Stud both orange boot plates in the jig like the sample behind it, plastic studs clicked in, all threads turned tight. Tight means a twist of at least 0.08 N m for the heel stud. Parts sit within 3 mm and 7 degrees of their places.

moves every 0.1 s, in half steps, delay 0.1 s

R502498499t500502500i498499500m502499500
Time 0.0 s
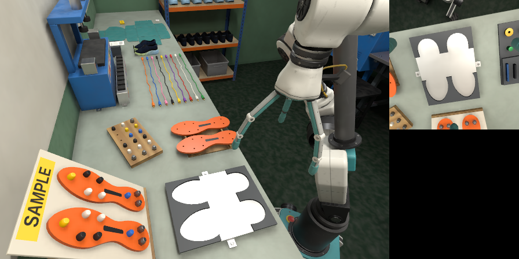C543 R551594337500600500457500410175t500404700i583548700m417548700e583564411

Rt500508500i491495501m509495501
Rt500509500i475486506m525486506
Rt500511500i471483506m530483506
Rt500513500i474485503m526485503
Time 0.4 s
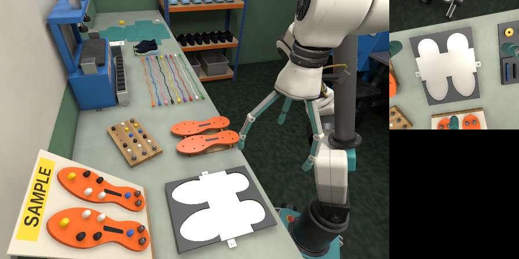C543 R551594337500600500457500410145t500413700i565538704m435538704e583564411

Rt500513499i483490499m517490499
Rt500508500i488493498m512493498
Rt500503500i490494497m510494497
Ri490494496m510494496
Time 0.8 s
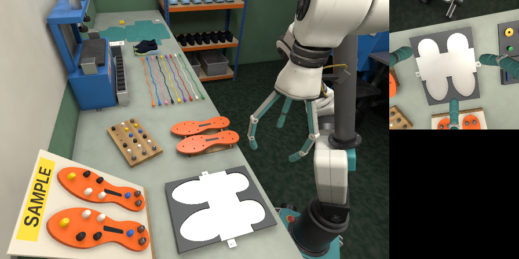C543 R551594337500600500457500410097t500428699i540523704m460523704e583564411

Ri492496496m507496496
Ri496498498
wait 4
R502498496
R504498495
hold
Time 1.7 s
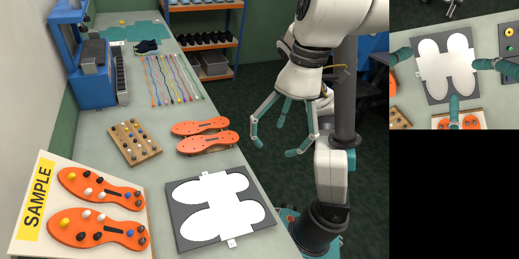C543 R551594337500600500457500410083t500428700i531518700m469518699e583564411

hold
hold
B500499501
B501496506
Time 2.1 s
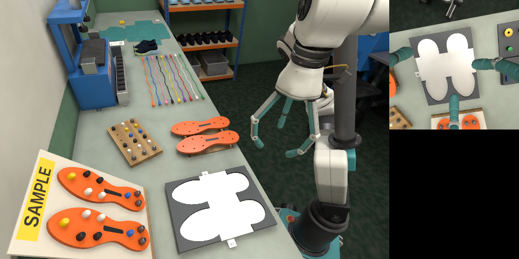C543 R551594337500600500457500410083t500428700i531518700m469518699e583564411

B503491516
B506483527
B508476538
B510470548
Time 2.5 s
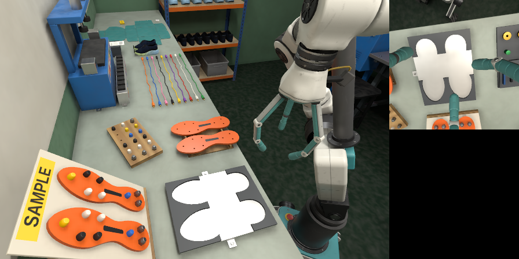C543 R553594335500600500463500407083t500428700i531518700m469518699e581564412

B512466557
B514462564
B516458571
B517455576
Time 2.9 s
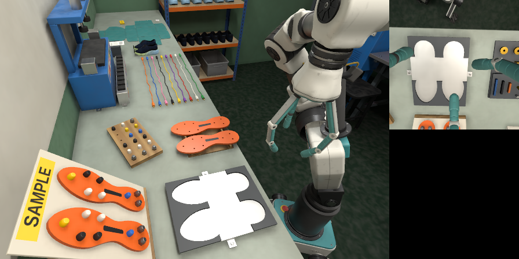C543 R559594335500600500479500402083t500428700i531518700m469518699e575564415

B518452580
B519451582
B519451582
B519452581
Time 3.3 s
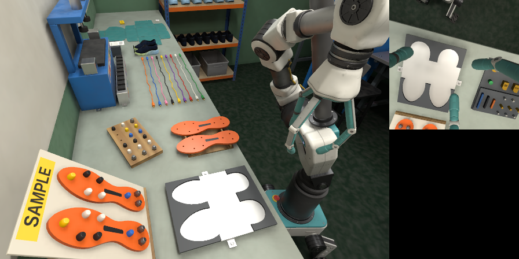C543 R568594336500600500502500400083t500428700i531518700m469518699e565564417

B518453579
B517455575
B515459570
B514463563
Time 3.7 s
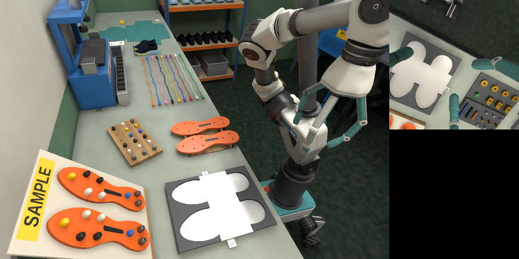C543 R576594340500600500525500403083t500428700i531518700m469518699e554564417

B512467555
B510472545
B507478536
B505485525
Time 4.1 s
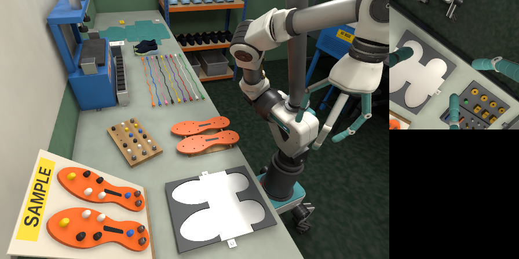C543 R580594343500600500539500408083t500428700i531518700m469518699e547564415

B503492514
hold
hold
hold
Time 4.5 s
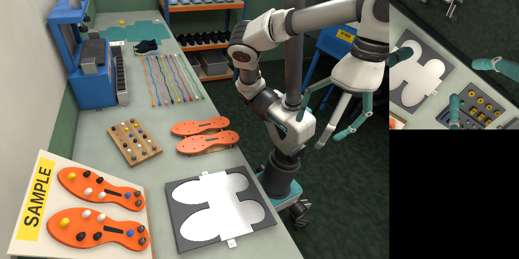C543 R581594343500600500543500410083t500428700i531518700m469518699e545564414

hold
hold
hold
hold
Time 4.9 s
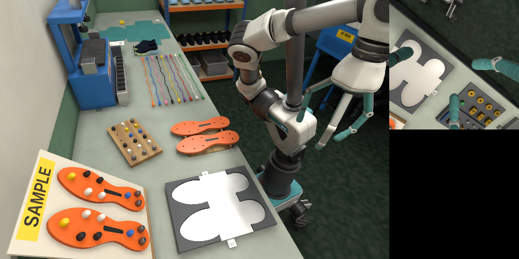C543 R582594343500600500543500410083t500428700i531518700m469518699e545564414

hold
R503498501
R506492501
R507480503e507484503
R509466503499500503500e513468508
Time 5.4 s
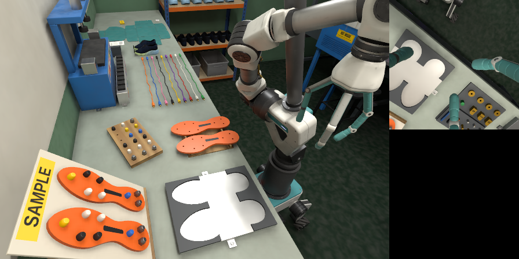C543 R582594343500600500543500410083t500428700i531518700m469518699e545564415

R511452505e518452512
R511442505e522446512
R506432501e528444510
R502430499e530444509
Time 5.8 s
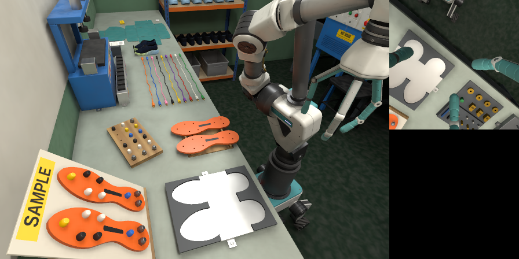C543 R583586344499600500543500410083t500428700i531518700m469518699e549557416

R504434499498500501500e527446508
R503444501e520450508
R502452499e514454507
R499452498e516452506
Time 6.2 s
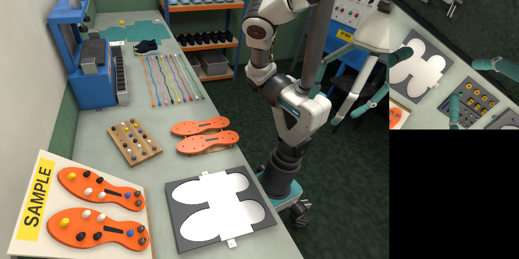C543 R583575344499600499543500410083t500428700i531518700m469518699e554547418

R502448499e519452507
R503450501e519452507
R502452499e515454504
R499450498e517452503
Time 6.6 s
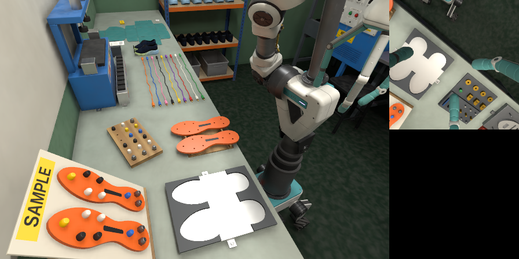C543 R583566344499600499543500410083t500428700i531518700m469518699e558538420

R499448498e517452503
R500448500500500500500e518452502
R499452498e517454503
R499454498502500499500e514454503
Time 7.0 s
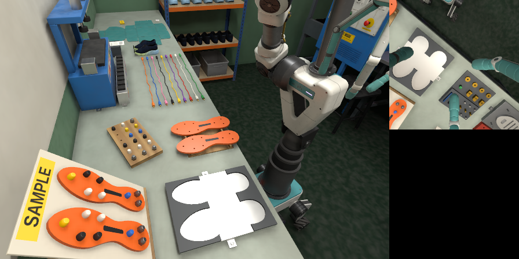C543 R583558343499600499543500410083t500428700i531518700m469518699e561530421

R499454498e512452504
R499458498e508450504
R499466498e503458505
R499480498e499474503
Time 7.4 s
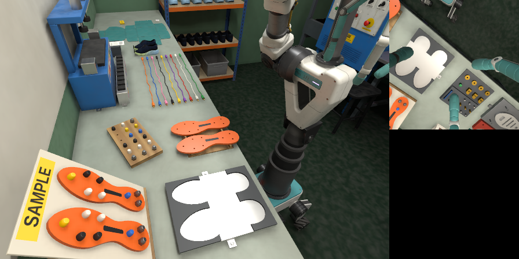C543 R582550343499600500543500410083t500428700i531518700m469518699e563521421

R499490498e498490501
R499496498e499500498
R500496500500500500500e500502500
hold
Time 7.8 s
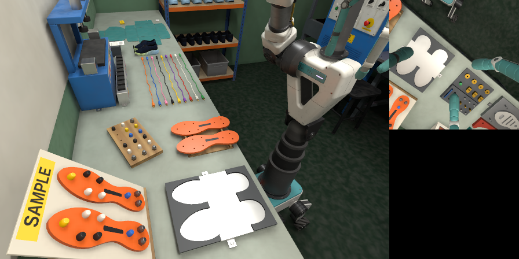C543 R581548343500600500543500410083t500428700i531518700m469518699e563518422

hold
hold
R503498501
R497498499498500501500
R490498499497500502500
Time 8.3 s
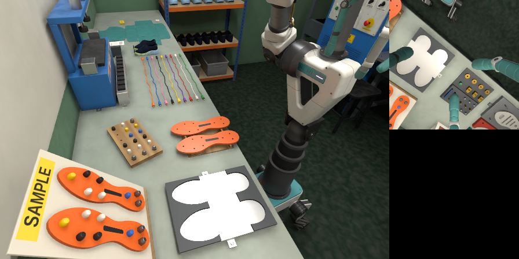C543 R581548343500600500543500410083t500428700i531518700m469518699e563518422

R483498499494500506500
R474496501492500510500
R467496501489498512500
R460496501487498513500
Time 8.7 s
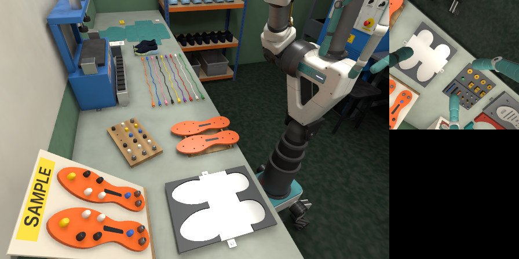C543 R577548342496600496543499410083t500428700i531518700m469518699e561518424

R451496502487498516500
R443496502484498520500
R437494503484496523500
R431494505482494524500
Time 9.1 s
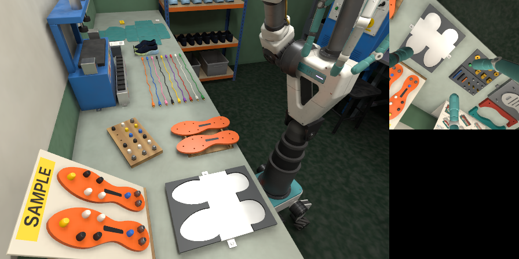C543 R567547342486598488544495411083t500428700i531518700m469518699e556517429

R423494508482492527500e456498556
R419496508479490531500e453498563
R417496512479490533500e452500568
R416496515479486533500e447506572
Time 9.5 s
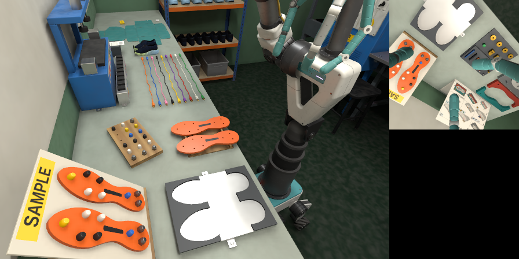C543 R553546342472593476550493414083t500428700i531518700m469518699e549516438

R416498518480484535500e445510575
R418500521481482537500e445514580
R424504527483480540500e447516586
R433508530484476542500e447522590
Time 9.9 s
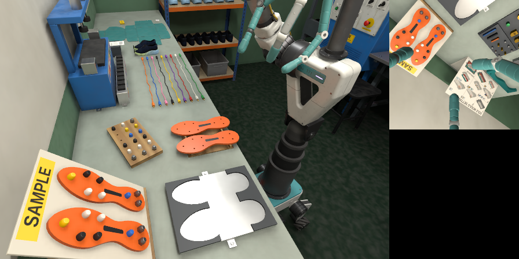C543 R536545345456581462559494420083t500428700i531518700m469518699e540517451

R440514533486472543500e448528595
R452520537487468542500e450534601
R466528539490466543500e453538606
R484536544490460543500e457544608
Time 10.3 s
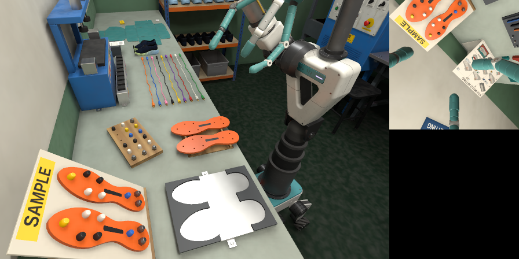C543 R525547350445565447572504431083t500428700i531518700m469518699e531522467

R505530533486452543500e457554613
R525496505472444540500e457562605
R543444474457438536500e461564586
R555398456447436533500e465562567
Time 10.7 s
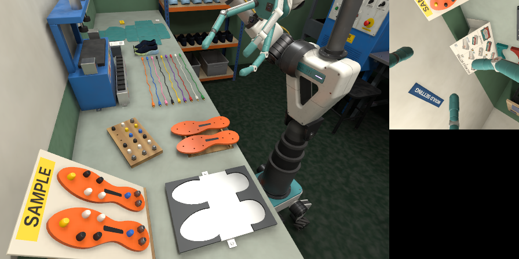C543 R525548352450543425586518453083t500428700i531518700m469518699e524530486

R566376458446434534500e468560553
R574378474449434539500e469562547
R584394497454434543500e471564546
R592420518460436548500e473564547
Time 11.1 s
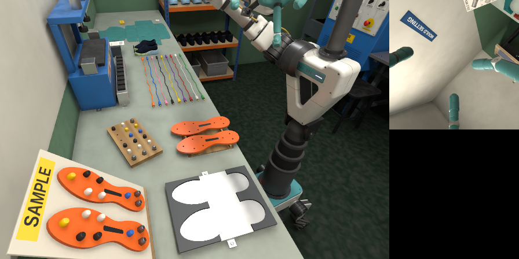C543 R538526345479508403595527481083t500428700i531518700m469518699e518539495

R594452536468438553500e476566547
R594488548477440559500e478566543
R590526555486444562500e481566544
R583564560494446564500e484564542
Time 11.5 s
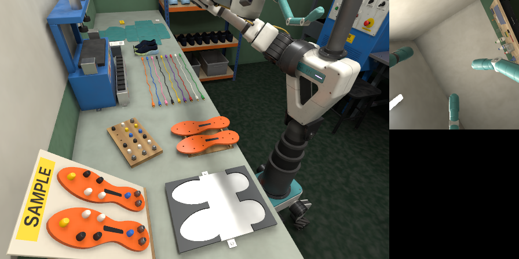C543 R557518351515490402583555507083t500428700i531518700m469518699e515548503

R571598563503450565500e489560545
R553630565513456566500e491560544
R533656567520460566500e496556544
R511676567527466566500e497554543
